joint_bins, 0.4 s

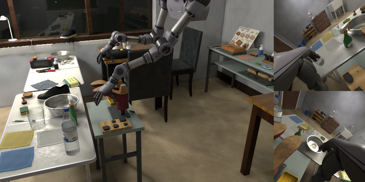R joints 4 17 96 16 -63 2, 506 -369 372, 0 0 -100, 100 0 0, 96, tips 15 -12 123, 26 105 124, 5 106 125, -11 40 71, -27 37 64. L joints 27 -14 41 -25 -33 19, 610 125 264, 0 0 -100, -100 0 0, 96, tips 15 12 123, 26 -105 124, 5 -106 125, -16 -106 122, -40 -102 103. Torso joints 767. Base. Camera 820 1539 958, -26 -88 -41, -96 30 -2

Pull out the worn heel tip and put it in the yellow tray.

127 128 129 128 128 128 255 128 128 128 128 128 128 128 128 128 128 129 126 128 128 125 126 128 130 129 127 127 255 128 128 128 128 128 128 128 128 128 128 128 128 128 128 128 128 115 130 133
